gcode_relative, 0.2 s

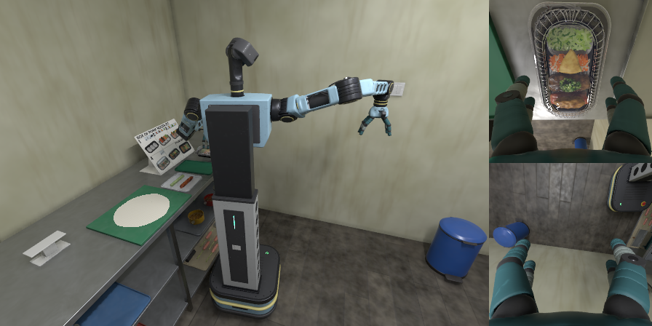R 215 -672 1133, 0 0 -100, 0 100 0, 112, tips 19 -66 131, 19 66 131, -19 66 131, -19 -66 131. L 528 364 897, 2 0 -100, 99 -16 2, 112, tips 19 66 131, 19 -67 131, -19 -66 131, -19 66 131. Base. Camera -1056 -294 1576, 87 22 -45, 22 -97 -5

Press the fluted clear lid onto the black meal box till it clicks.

T2 G91 G1 X-1.7 Y-11.0 Z23.2
